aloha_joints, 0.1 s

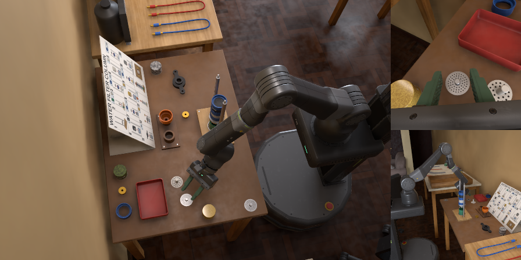R joints -4 59 83 101 22 56, 670 141 73, 60 41 -69, 57 -82 0, 41. Torso joints 458. Base. Camera 768 539 1499, -11 -42 -90, -98 19 3
[-0.075, 1.034, 1.440, 1.763, 0.384, 0.982, 0.38, 0.458, 0.000, 0.000, 0.000]

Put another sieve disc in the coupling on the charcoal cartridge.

[-0.075, 1.042, 1.435, 1.766, 0.385, 0.978, 0.38, 0.458, 0.000, 0.000, 0.000]
